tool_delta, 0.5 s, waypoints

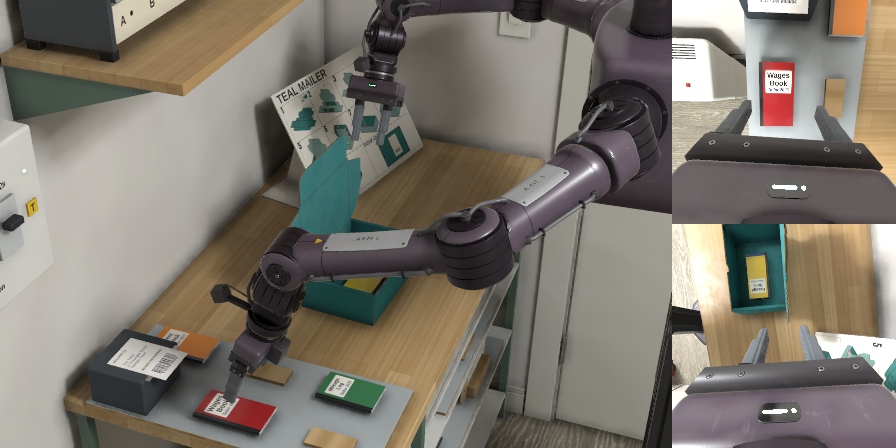R 57 968 1904, -18 90 -39, -90 0 43, 45. L -158 1103 1305, -30 94 16, 44 -1 90, 92. Base. Camera 1199, 0 53 85, 100 1 0

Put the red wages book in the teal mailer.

R500500500 L501486501503500493500 B500500500
